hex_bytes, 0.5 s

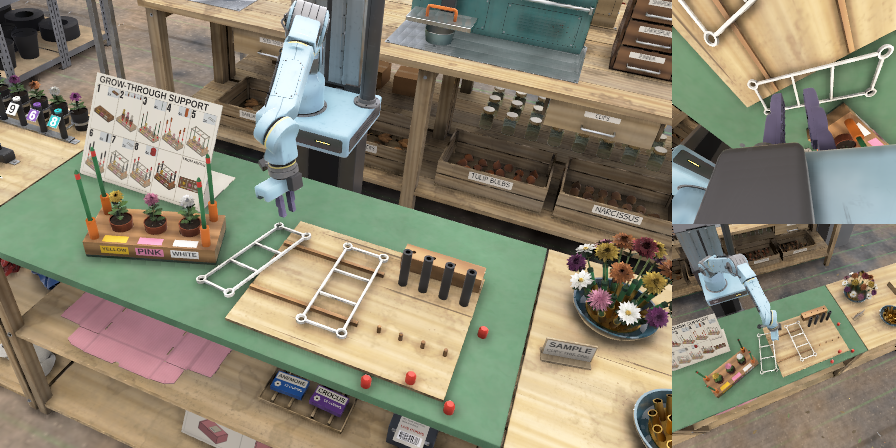R -61 877 1149, 17 98 -14, -66 1 -75, 20. Base. Camera 1064, 3 63 78, 100 -5 0

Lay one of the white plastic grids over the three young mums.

A9A60AC5A8ED937502B8E800800800
